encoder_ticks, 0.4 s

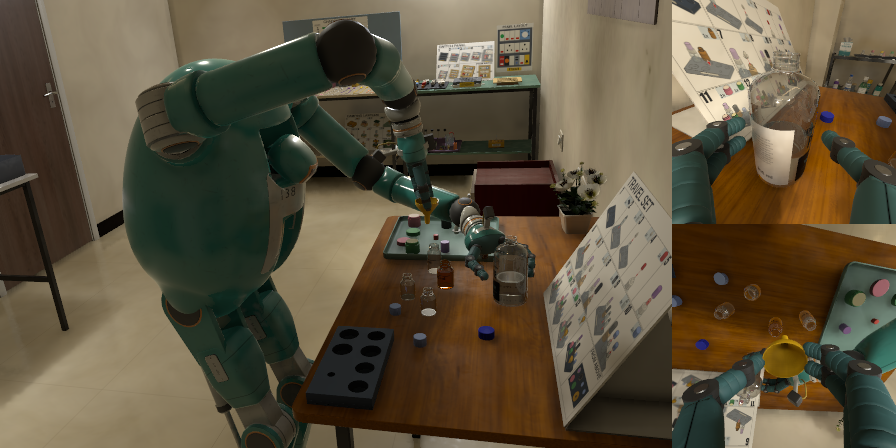R joints 117 27 -94 100 93 -65 -7, 406 86 202, 18 8 -98, -26 96 3, 41, tips 0 -29 145, 12 28 147, -12 30 147. L joints 38 31 -33 72 120 -34 4, 575 50 60, 46 -86 -22, -88 -47 0, 83, tips 0 50 146, 12 -50 146, -12 -50 147. Torso joints 473. Base. Camera 627 -1092 587, -32 88 -34, 95 31 -8
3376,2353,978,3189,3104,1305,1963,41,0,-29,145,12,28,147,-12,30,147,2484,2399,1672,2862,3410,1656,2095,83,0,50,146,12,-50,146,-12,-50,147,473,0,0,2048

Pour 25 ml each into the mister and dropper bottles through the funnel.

3376,2353,978,3189,3104,1305,1963,26,0,-20,143,12,21,146,-12,23,146,2496,2387,1667,2849,3403,1662,2099,84,0,51,145,12,-51,146,-12,-49,147,473,0,0,2048
